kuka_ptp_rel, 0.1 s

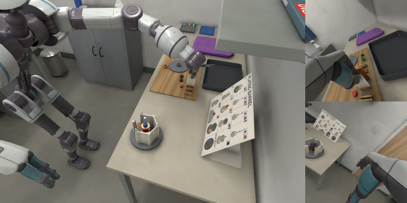R joints 26 66 36 129 72 -98 23, 515 -496 339, 0 0 -100, 100 0 0, 119, tips 21 -14 152, 30 130 154, 6 130 155. L joints 118 24 -112 54 70 -102 134, 911 357 116, 2 12 -99, 24 -96 -11, 0, tips 21 -51 152, 25 -67 154, 9 -54 84. Torso joints 444. Base. Camera 915 -585 844, -20 65 -73, 96 27 -2

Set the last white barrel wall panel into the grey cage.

R: PTP_REL {A1 0.18, A2 0.16, A3 0.10, A4 -0.03, A5 0.19, A6 -0.05, A7 0.06}
L: PTP_REL {A1 1.07, A2 0.05, A3 -0.82, A4 0.41, A5 0.87, A6 -0.11, A7 0.01}
L: SET_middle({middle_x 0.0, middle_y 0.2, middle_z -2.3})
SET_torso({t1 -1.5})
